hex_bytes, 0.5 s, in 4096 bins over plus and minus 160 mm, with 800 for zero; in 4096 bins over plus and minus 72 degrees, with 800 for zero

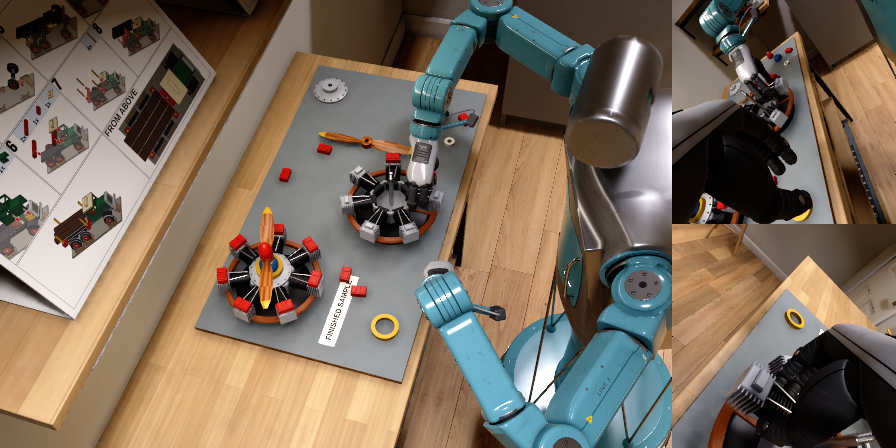R 89 1320 1028, 0 100 0, -35 0 -94, 27, tips 15 23 124, 21 64 126, 4 66 125. L 97 1213 703, 0 100 0, 4 0 -100, 28, tips 15 -25 125, 22 -68 126, 4 -68 126. Base. Camera 1427, -6 81 59, 100 7 0

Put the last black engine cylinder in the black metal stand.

7F57F987C8198777ECDFD800800800800800800800800800800800800800800800B3F800800800800800800800800800800800800
